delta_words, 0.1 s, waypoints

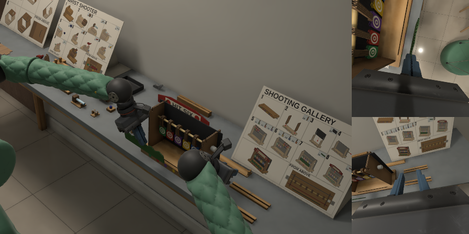R 199 916 1014, 56 57 60, 73 0 -68, 32. L -73 1015 1254, 38 91 -13, -67 18 -72, 2. Base. Camera 1124, 3 58 81, 100 -4 0

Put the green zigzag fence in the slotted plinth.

R right 0 L right 23 down 1 near 18 tipnear 2 tipleft 2 close 2 B500500499
